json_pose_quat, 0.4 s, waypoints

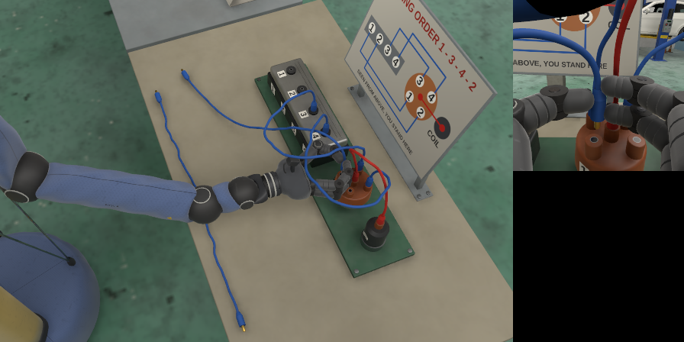R 105 -1108 166, 34 -94 0, -94 -34 -1, 7, tips 0 -16 158, 15 11 161, -15 16 161. Base. Camera -581 -921 1251, 52 2 -85, 3 -100 -1
{"arm": {"position": [0.105, -1.108, 0.166], "rotation": [0.405, 0.577, -0.409, 0.579], "gripper": 0.007, "thumb": [0.000, -0.016, 0.158], "index": [0.015, 0.011, 0.161], "middle": [-0.015, 0.016, 0.161]}, "base": [0.000, 0.000, 0.000]}

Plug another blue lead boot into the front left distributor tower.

{"arm": {"position": [0.106, -1.104, 0.157], "gripper": 0.000, "thumb": [0.000, -0.004, 0.152], "index": [0.015, 0.000, 0.155], "middle": [-0.015, 0.005, 0.155]}, "base": [0.000, 0.000, -0.001]}
